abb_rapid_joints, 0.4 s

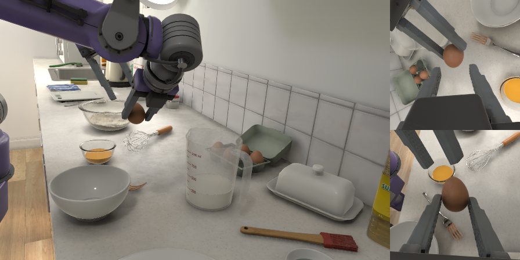R joints -25 23 100 41 98 85, 361 183 170, -48 54 -69, 82 55 -15, 41. L joints 18 -38 84 23 55 -104, 317 209 218, 55 -13 -83, -83 -23 -51, 44. Torso joints 300. Camera 579 -457 359, -13 94 -31, 99 15 6
T_ROB_R: MoveAbsJ [-25.2,22.7,99.9,41.4,97.5,85.5], vmax, fine, tool0;
T_ROB_R: g_MoveTo 41.1;
T_ROB_L: MoveAbsJ [17.9,-37.8,83.6,22.9,55.0,-104.4], vmax, fine, tool0;
T_ROB_L: g_MoveTo 44.1;
Set_torso [299.6];

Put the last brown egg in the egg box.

T_ROB_R: g_MoveTo 38.4;
T_ROB_L: MoveAbsJ [15.4,-35.2,85.5,19.3,55.2,-101.1], vmax, fine, tool0;
